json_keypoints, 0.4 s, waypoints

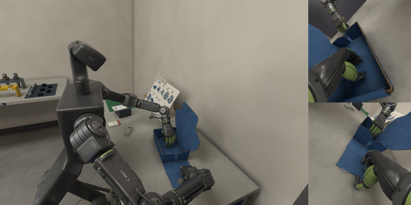R 475 -234 800, 1 12 -99, 9 99 12, 30, tips 16 15 107, 16 77 108, 6 44 75, -10 40 66, -22 39 60. L 485 65 818, 0 0 -100, 1 100 0, 32, tips 15 -24 125, 21 -70 125, 4 -70 125, -12 -70 121, -27 -72 109. Base. Camera 97 -727 1569, 30 84 -45, 95 -31 5
{"right": {"points": [473.7, -248.2, 919.4, 472.5, -258.9, 797.3, 477.0, -209.1, 803.2], "thumb": [16.0, 15.0, 107.1], "index": [16.0, 77.3, 108.0], "middle": [6.1, 43.5, 74.6], "ring": [-9.6, 40.1, 66.4], "little": [-21.6, 39.3, 60.1]}, "left": {"points": [484.2, 64.2, 937.7, 485.0, 90.4, 817.8, 484.6, 38.9, 817.6], "thumb": [15.3, -23.9, 124.7], "index": [20.9, -70.5, 125.4], "middle": [4.2, -70.4, 125.4], "ring": [-12.0, -70.4, 121.2], "little": [-27.3, -72.3, 109.3]}, "base": [0.0, 0.0, 0.000]}

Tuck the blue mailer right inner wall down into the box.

{"right": {"points": [474.6, -263.7, 936.8, 474.4, -252.9, 814.9, 478.5, -206.7, 828.6], "thumb": [16.0, 17.1, 107.1], "index": [16.0, 77.4, 108.0], "middle": [6.1, 43.5, 74.7], "ring": [-9.7, 40.1, 66.5], "little": [-20.7, 39.5, 59.4]}, "left": {"points": [483.3, 66.3, 926.3, 483.6, 98.2, 806.5, 483.0, 36.0, 806.1], "thumb": [14.3, -15.9, 125.7], "index": [21.1, -76.1, 126.3], "middle": [4.2, -70.2, 125.4], "ring": [-12.0, -71.1, 121.2], "little": [-27.3, -72.4, 109.3]}}
